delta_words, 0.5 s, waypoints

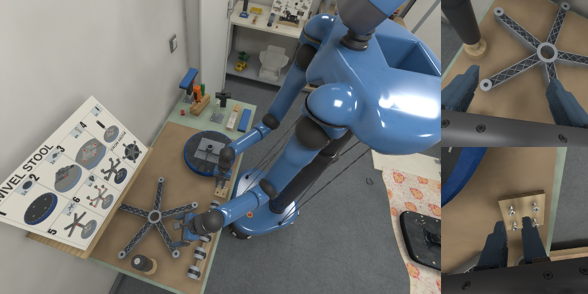R 71 1066 479, -9 94 -33, 96 0 -26, 23. L -120 904 196, -64 77 0, 1 0 100, 94. Base. Camera 1129, 6 82 57, 100 -7 0

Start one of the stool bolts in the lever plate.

R left 2 down 22 cw 1 L right 0 B500500500
